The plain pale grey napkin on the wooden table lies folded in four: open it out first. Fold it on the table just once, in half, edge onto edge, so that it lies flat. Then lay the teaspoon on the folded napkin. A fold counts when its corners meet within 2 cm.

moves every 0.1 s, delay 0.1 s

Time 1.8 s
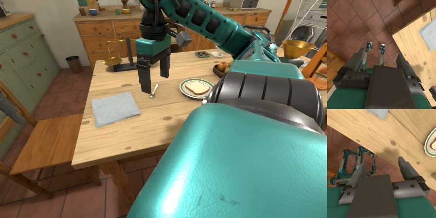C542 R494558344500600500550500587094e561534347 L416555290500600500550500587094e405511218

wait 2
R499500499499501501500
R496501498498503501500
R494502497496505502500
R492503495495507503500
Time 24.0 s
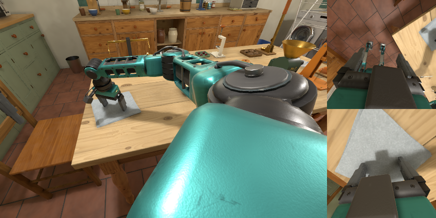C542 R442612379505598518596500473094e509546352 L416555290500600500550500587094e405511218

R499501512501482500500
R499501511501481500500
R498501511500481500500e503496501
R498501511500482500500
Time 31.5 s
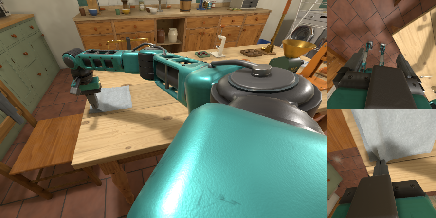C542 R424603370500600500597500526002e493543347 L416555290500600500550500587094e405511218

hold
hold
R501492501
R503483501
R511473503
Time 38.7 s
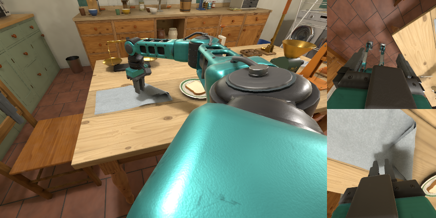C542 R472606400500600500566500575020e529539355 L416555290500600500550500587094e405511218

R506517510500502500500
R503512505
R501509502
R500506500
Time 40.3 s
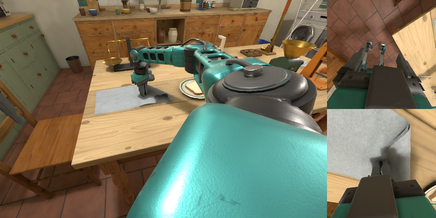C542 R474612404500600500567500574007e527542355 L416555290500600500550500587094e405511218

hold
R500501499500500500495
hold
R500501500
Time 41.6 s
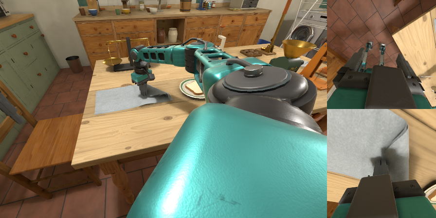C542 R474610404500600500567500574002e528541355 L416555290500600500550500587094e405511218

R506483508
R505487507
R503493504
hold
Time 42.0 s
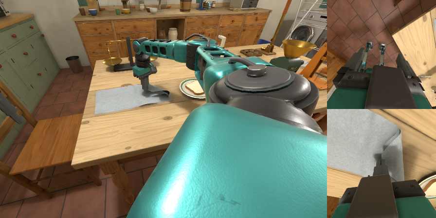C542 R477604407500600500567500574002e528539355 L416555290500600500550500587094e405511218

hold
R500500501
hold
R500500500
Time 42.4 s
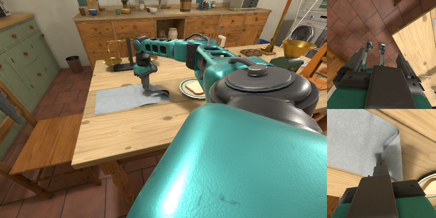C542 R477603408500600500567500574002e528539355 L416555290500600500550500587094e405511218

hold
R500497503502502501500
R500492509506505504500
R501487514509507507500
R504485517509507508500
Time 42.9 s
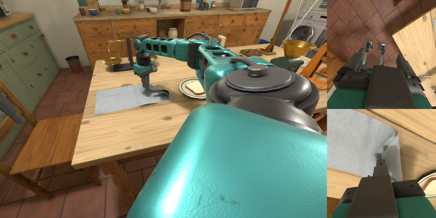C542 R477601410496600507571498571002e532538355 L416555290500600500550500587094e405511218

R511484522509506507500
R520483529509507507500
R526486535509507508500e517493498
R530494538510507508500e515495498
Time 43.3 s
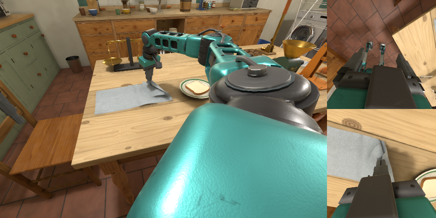C542 R482595419487597519577497564002e538536354 L416555290500600500550500587094e405511218

R530504538511508507500e513499497
R529514536511508508500
R524521530510508508500
R518525522509507507500
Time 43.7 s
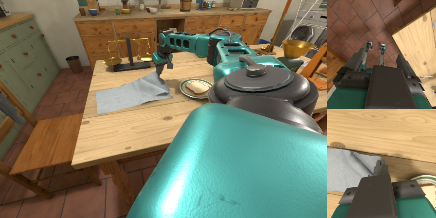C542 R496597438478590538585498553002e544537353 L416555290500600500550500587094e405511218

R512524514508506505500
R508519509506504504500
R505512505503503503500
R502505501501501501500
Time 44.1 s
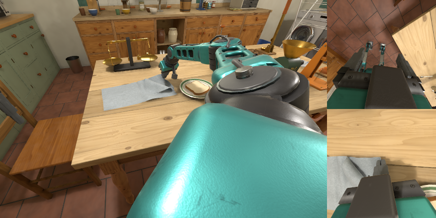C542 R501607444475583549589500546002e545540353 L416555290500600500550500587094e405511218

hold
R500500500
hold
R499500500
hold
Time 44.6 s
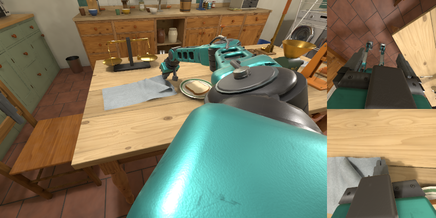C542 R501607444475583550589500545002e545540353 L416555290500600500550500587094e405511218

hold
R499501499
hold
R500500500
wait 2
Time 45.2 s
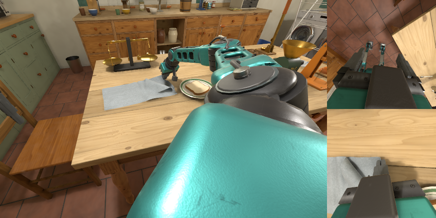C542 R501607444475583550589500546002e545540353 L416555290500600500550500587094e405511218

hold
R500501505504501502500
R500502509507502504500
R501503510508503504500
R501502509508503503513
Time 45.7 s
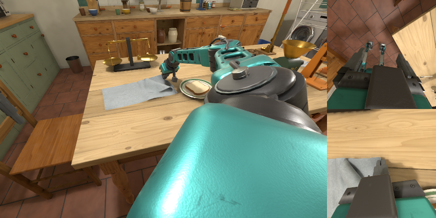C542 R501608446473579556590500544002e545541352 L416555290500600500550500587094e405511218

R500501505505501502500
hold
R501500501
hold
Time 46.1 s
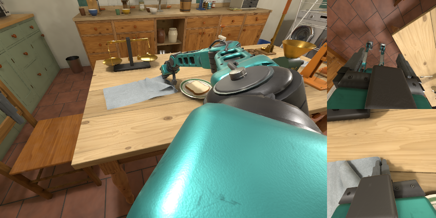C542 R501608448472574561591500542015e546541352 L416555290500600500550500587094e405511218

hold
R500500500500500500515
hold
hold
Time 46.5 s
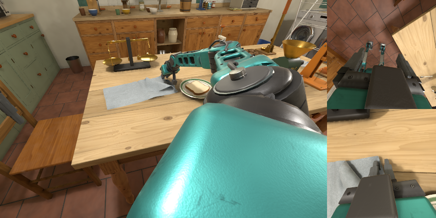C542 R502608448472574561591500542028e545541352 L416555290500600500550500587094e405511218

hold
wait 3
R503502501
R507503503
R510502505
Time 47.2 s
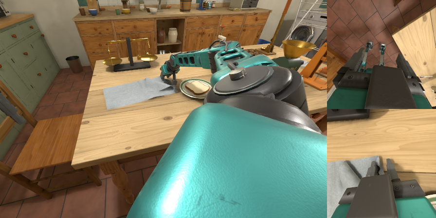C542 R503609449472574561591500542030e545542352 L416555290500600500550500587094e405511218

R511502505
R508503503
R504505502
hold
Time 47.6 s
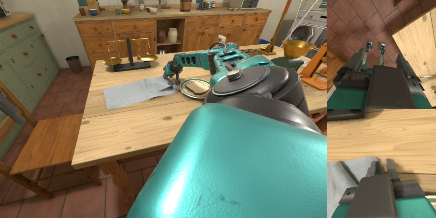C542 R506610450472574561591500542030e545543352 L416555290500600500550500587094e405511218

R501502500
hold
hold
R500495499497498498500
R499487496495496495497
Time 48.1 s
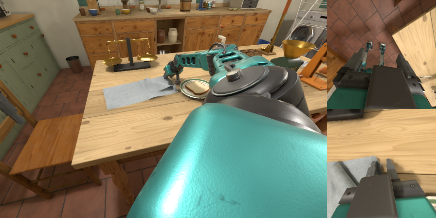C542 R507610450472575560590500543030e544543352 L416555290500600500550500587094e405511218

R493481489493494493500
R486480481490492492496
R481483474489491491500
R478488469489491491500
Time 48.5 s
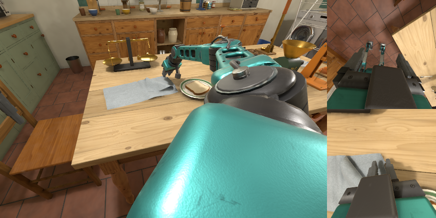C542 R502602444474584547585497552026e545538353 L416555290500600500550500587094e405511218

R476490466489491491500
R475490466489491492500
R476490466490491492500
R476490466490491491496e489494503
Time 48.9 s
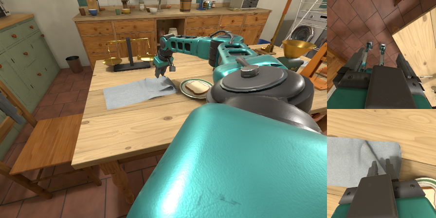C542 R492597429481594529577495564026e544536353 L416555290500600500550500587094e405511218

R476490467489491491500
R478492469489491491497
R483503474489491491500
R488512480489491492500
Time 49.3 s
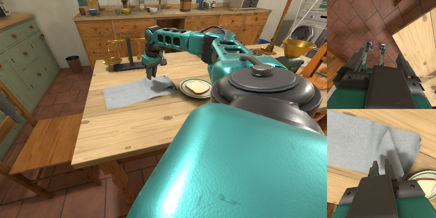C542 R483593416490599514568496573022e538534355 L416555290500600500550500587094e405511218

R494517489491493493500
R499516496494496496500
R501509499498498498500
hold
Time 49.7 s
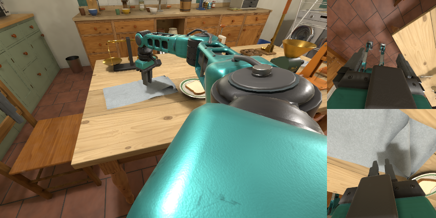C542 R480600411500600500559500581022e527537355 L416555290500600500550500587094e405511218

R500500500500500500500
hold
hold
hold
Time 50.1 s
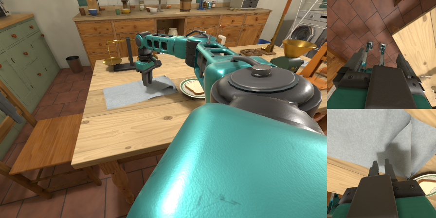C542 R480600411500600500559500581022e527537355 L416555290500600500550500587094e405511218

hold
hold
R501500500
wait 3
R501506503
R503513506
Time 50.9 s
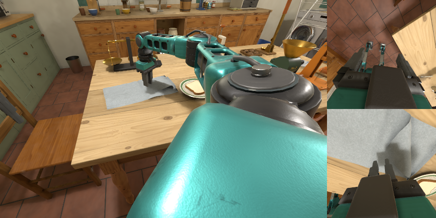C542 R480600411500600500559500581022e528537355 L416555290500600500550500587094e405511218

R503519507500499500500
R503521507
R503517505
R502511503
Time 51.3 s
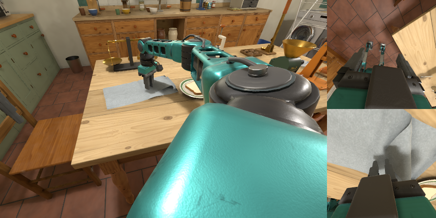C542 R481608414500600500558500581022e523541355 L416555290500600500550500587094e405511218

R501509501
R499508501
R494504499
R488501496
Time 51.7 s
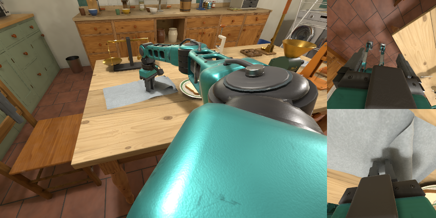C542 R481612414500600500558500581022e521543355 L416555290500600500550500587094e405511218

R482501495
R479501494
R478501493
R479501493
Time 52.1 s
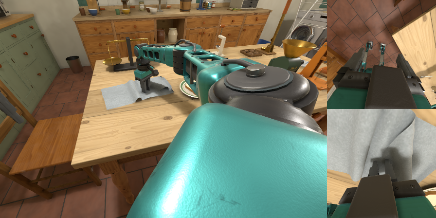C542 R475612413500600500558500581022e517543354 L416555290500600500550500587094e405511218

R482501494
R487501496
R493501498
hold
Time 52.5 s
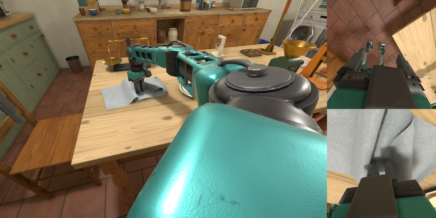C542 R467612410500600500558500581022e512543353 L416555290500600500550500587094e405511218

hold
hold
R500494500501501501500
R500485501502501502500
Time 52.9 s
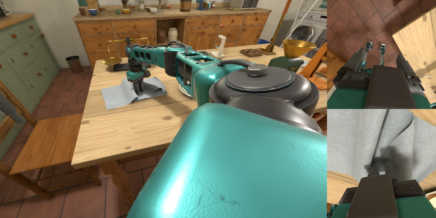C542 R467611410500600501559500581022e513543353 L416555290500600500550500587094e405511218

R499473501503502504500
R494467499504503506500e524484504
R481474494505504507500
R465486489506505507500
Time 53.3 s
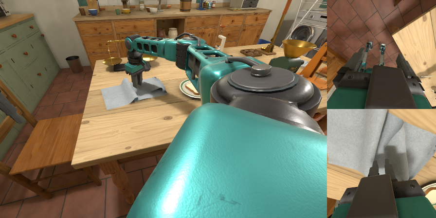C542 R463599409492599507562500578022e521538355 L416555290500600500550500587094e405511218

R456495487506504507500
R454498486505504507500
R455500485505504506500
R457503485505504506500
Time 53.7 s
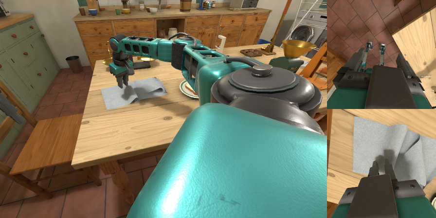C542 R443598403483597517567499574022e514539354 L416555290500600500550500587094e405511218

R467514489504503505500
R479525493503502503500
R490527497501501502500
R497521499e496505498
